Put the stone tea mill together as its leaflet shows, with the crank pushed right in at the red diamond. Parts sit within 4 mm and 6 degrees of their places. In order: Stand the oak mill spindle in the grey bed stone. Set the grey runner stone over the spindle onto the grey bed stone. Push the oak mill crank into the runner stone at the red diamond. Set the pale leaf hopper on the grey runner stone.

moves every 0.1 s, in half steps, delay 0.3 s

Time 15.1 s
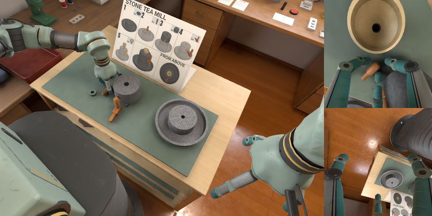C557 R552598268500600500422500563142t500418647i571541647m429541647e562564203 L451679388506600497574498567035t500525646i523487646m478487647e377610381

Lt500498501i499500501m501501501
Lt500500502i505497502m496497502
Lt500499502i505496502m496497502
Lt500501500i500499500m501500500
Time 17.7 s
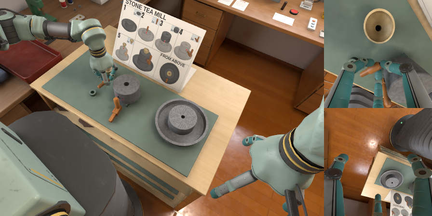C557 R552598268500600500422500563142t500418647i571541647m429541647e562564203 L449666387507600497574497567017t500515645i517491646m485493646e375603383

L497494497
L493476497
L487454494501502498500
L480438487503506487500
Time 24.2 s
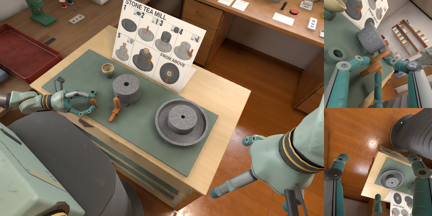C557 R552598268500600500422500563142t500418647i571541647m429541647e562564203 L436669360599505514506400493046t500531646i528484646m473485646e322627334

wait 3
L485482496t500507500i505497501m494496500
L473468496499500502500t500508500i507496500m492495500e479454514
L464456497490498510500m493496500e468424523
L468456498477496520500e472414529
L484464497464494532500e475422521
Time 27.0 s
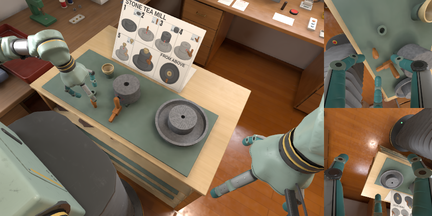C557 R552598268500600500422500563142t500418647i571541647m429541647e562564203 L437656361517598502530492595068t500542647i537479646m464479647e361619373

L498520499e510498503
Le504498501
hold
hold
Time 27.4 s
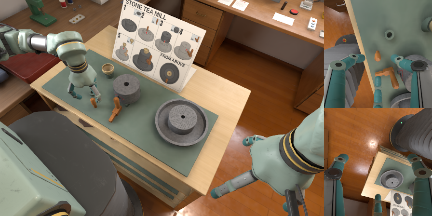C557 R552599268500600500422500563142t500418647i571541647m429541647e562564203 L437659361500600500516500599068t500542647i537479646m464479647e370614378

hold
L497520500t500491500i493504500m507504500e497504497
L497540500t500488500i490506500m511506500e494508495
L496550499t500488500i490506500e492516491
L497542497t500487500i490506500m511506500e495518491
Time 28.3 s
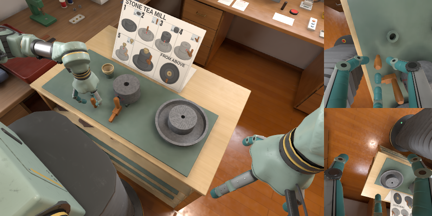C557 R552598268500600500422500563142t500418647i571541647m429541647e562564203 L437668361500600500516500599043t500528647i527485646m474485647e369616377

Lt500496500i496502500m505503500
Lt500496498i497502498m505503497
Lt500491495i491505494m512507493
Lt500488494i487508492m515508491
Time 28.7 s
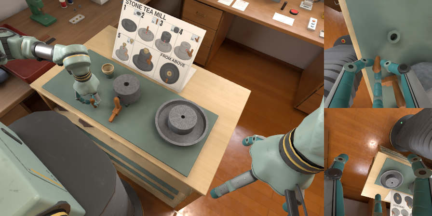C557 R552598268500600500422500563142t500418647i571541647m429541647e562564203 L437670361500600500516500599017t500514647i516491647m485492647e369617376

hold
Li487507493
Li486507493m514508492
L498494499t500489494i486508492
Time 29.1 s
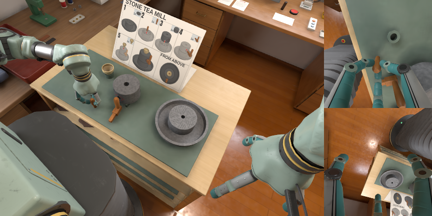C557 R552598268500600500422500563142t500418647i571541647m429541647e562564203 L437670361500600500516500599014t500513646i515492646m487492646e369617376

L498476499i485508492m515509491
L498452499
L498424499t500488494m516509491
L501406498i485509491
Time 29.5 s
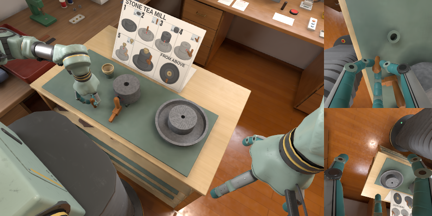C557 R552598268500600500422500563142t500418647i571541647m429541647e562564203 L437670361500600500516500599014t500512646i515491646m487492646e369617376

L513398497500496500500i484509491m517509490
L529404493500490500500t500487493i482510490m518510489e551440529
L560424486498478499500t500486492i482510489m519511488e582448525
L586448482498470499500e605460520
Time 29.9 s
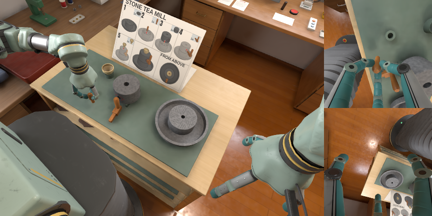C557 R552598268500600500422500563142t500418647i571541647m429541647e562564203 L437658361500600500516500599014t500512646i515491646m487492646e371610380

L607472476498462499500t500486493e623476509
L617490473498460499500e627488499
L619500473498458499500e627492489
L621506474498458499500e620498481
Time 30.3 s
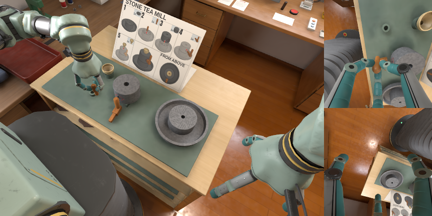C557 R552598268500600500422500563142t500418647i571541647m429541647e562564203 L445644359500600500507500600014t500512646i515491646m487492646e384601384

L621506474500458497500e618494474
L621508474500458497500e614500466
L621508474500458497500e611498461
L621508474497458497500e609496454
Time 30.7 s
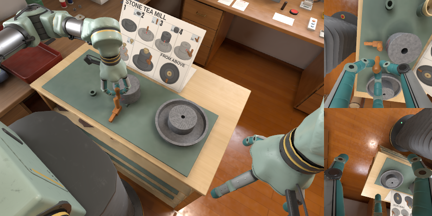C557 R552598268500600500422500563142t500418647i571541647m429541647e562564203 L470643355501600499477501597014t500512646i515492646m487492646e407599384

L623508475498458496500e607496447
L621506474500458497500e603488442
L618508474500460497500e598490435
L613508475500460497500e599488428
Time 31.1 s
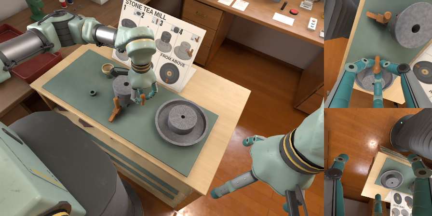C557 R552599268500600500422500563142t500418647i571541647m429541647e562564203 L494645350501600498452502588014t500512646i515492646m487492646e428598377

L602510479500464497500e585486430
L586512482500470497500
L561516488500478497500
L539516493500486497500
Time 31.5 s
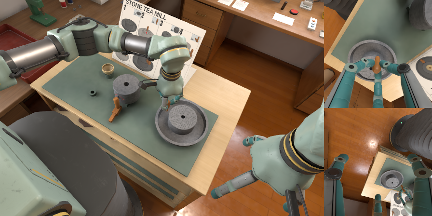C557 R552598268500600500422500563142t500418647i571541647m429541647e562564203 L514646346502600498433503574014t500512646i515492646m487492646e448595365

L515510497
L503504500
hold
hold
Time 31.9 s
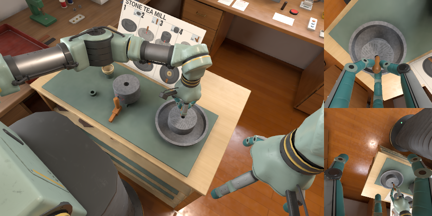C557 R552598268500600500422500563142t500418647i571541647m429541647e562564203 L530650343503600498420503559014t500512646i515492646m487492646e459595355

Lm520510488
hold
hold
L496496499
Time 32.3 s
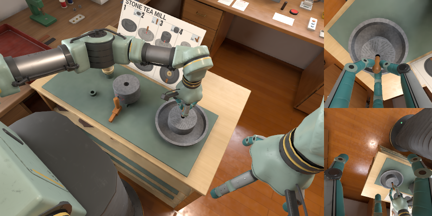C557 R552598268500600500422500563142t500418647i571541647m429541647e562564203 L531651343504600498419504559014t500512646i515492646m487492646e459595354

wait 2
L494498501
L496502499501500498500
L496506499503500497500
L496508499
L496508499
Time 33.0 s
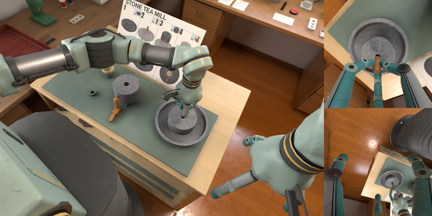C557 R552598268500600500422500563142t500418647i571541647m429541647e562564203 L531651343504600498419504559014t500512646i515491646m487492646e459595355

L496508499500500497500e499498502
L497510500
L497508500
L497510500
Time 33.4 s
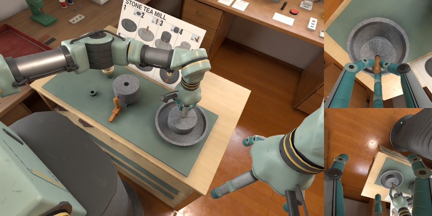C557 R552598268500600500422500563142t500418647i571541647m429541647e562564203 L531652343505600499419504559014t500512646i515491646m487492646e458597355

L496510499
L496510499
L496508499
L497508500
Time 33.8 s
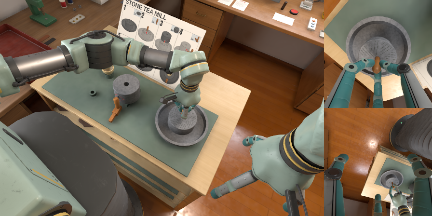C557 R552598268500600500422500563142t500418647i571541647m429541647e562564203 L531655343506600499419505559014t500512646i515492646m487492646e458597356

L497510500
L496510499
L496510499
L497508500
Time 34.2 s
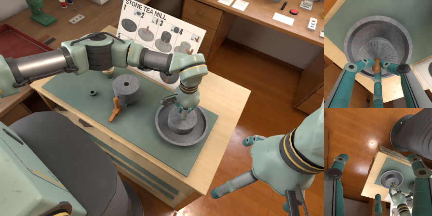C557 R552598268500600500422500563142t500418647i571541647m429541647e562564203 L531657343506600499419505559014t500512646i515492646m487492646e457598355

L497510500
L496508499
hold
hold
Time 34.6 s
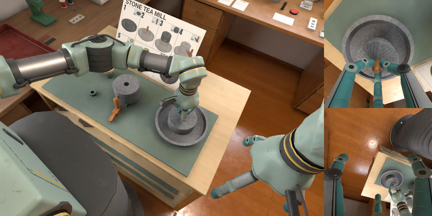C557 R552598268500600500422500563142t500418647i571541647m429541647e562564203 L531660343506600499419505559014t500512646i515491646m487492646e457600355

L496498499t500493497i490506495m510505495
Lt500501500i500501500m501500500
Lt500502500i501499500m499499500
Lt500503500i502499500m498499500
L496498499t500503500i503498500m497498500
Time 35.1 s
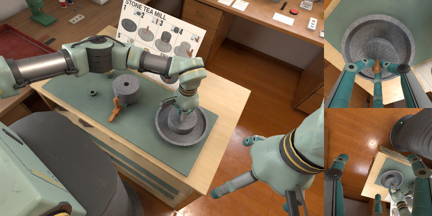C557 R552598268500600500422500563142t500418647i571541647m429541647e562564203 L531660343506600499419505559014t500512646i515491646m487492646e457600355

Lt500509500i507496500m494496500
Lt500511500i508495500m491495499
Li505497500m494497499
Lt500505500m496498500
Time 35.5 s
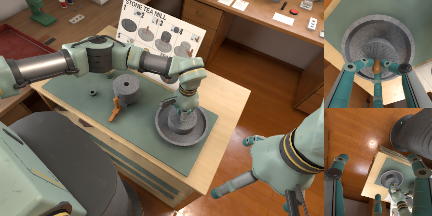C557 R552598268500600500422500563142t500418647i571541647m429541647e562564203 L531660343506600499419505559020t500515646i517490646m484490647e457600355

L497492500t500505500i502499500m497498500
L497476500t500512500i509495500m490495500
L492460504500498500500t500520500i516491500m483491500
L465450518502494501500t500525500i522487500m478488500
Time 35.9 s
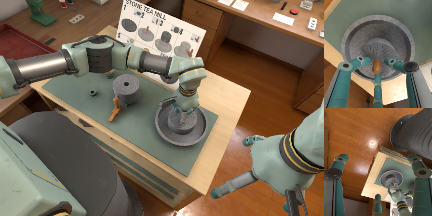C557 R552598268500600500422500563142t500418647i571541647m429541647e562564203 L531660343506600499419505559037t500526646i524486646m477486646e457600355

L433454539500490503500t500527500i524486500m476486500
L402468557500486503500t500524500i525486500m475485500
L386482568497484503500t500527500i525486500m475485500
L378492571499484504500t500520500i519489500m481489500
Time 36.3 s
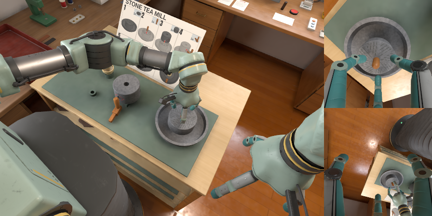C557 R552598268500600500422500563142t500418647i571541647m429541647e562564203 L529655344505600499418505558071t500545647i537479647m463479647e456597357

L378494571499484504500m489494499
L380492570499482504500t500505499
L380492570499482504500
L385494566502484504500t500501500
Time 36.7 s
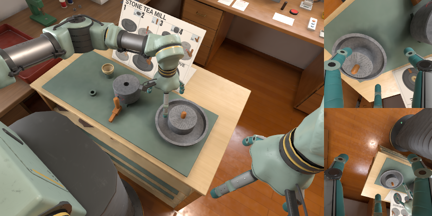C557 R552598268500600500422500563142t500418647i571541647m429541647e562564203 L512651354504600499414504551132t500574647i564463647m436463647e438596372

L394498561502486504500
L410502551500488503500
L428508542500490503500
L449512528499492502500
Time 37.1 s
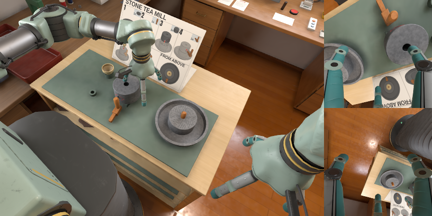C557 R552598268500600500422500563142t500418647i571541647m429541647e562564203 L487650369502600500408502540142t500582646i571459647m429459646e417596382

L468516518
L484510507
hold
L497498500502500501500
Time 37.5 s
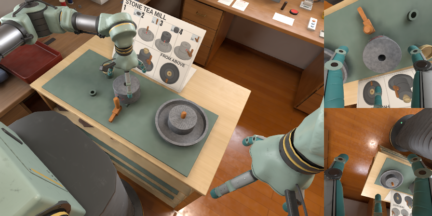C557 R552598268500600500422500563142t500418647i571541647m429541647e562564203 L473651377501600500406500533142t500582647i571459647m429459646e403596385

hold
L498498499
hold
hold
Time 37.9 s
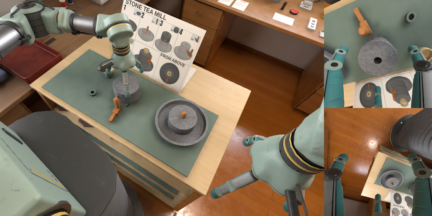C557 R552598268500600500422500563142t500418647i571541647m429541647e562564203 L471653378500600500405500532142t500582647i571459647m429459646e401597385

L498498499
hold
L498498499
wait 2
L498516499t500491500i493504500m508504500
L498532499t500488500i490506500m511506500
L497550500t500489499m510506500
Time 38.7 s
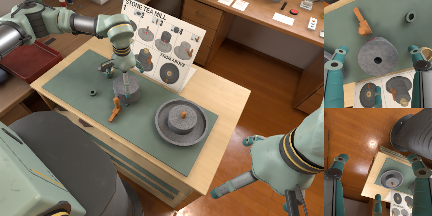C557 R552598268500600500422500563142t500418647i571541647m429541647e562564203 L472653378500600500405500532142t500582647i571459647m429459646e401597385

L497554500t500492499i492505499m510506499
L496548499t500494500i491505499m510506500
L497534497t500495500i491505499m510506500
L497518500t500494500i490506500m501500500
